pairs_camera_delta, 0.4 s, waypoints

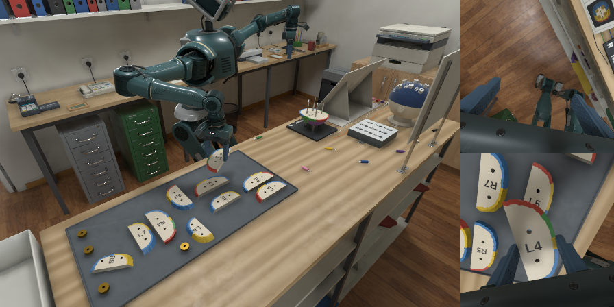R -48 8 946, 1 83 56, -93 -19 31, 57. L 329 -562 1471, 2 83 56, -12 55 -82, 110. Base. Camera 642, -2 -83 -56

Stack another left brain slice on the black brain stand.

R: position x=+120 y=-76 z=+57 rotation rx=-0.3 ry=-12.5 rz=-8.8 grip=-9 | L: position x=+0 y=+0 z=+1
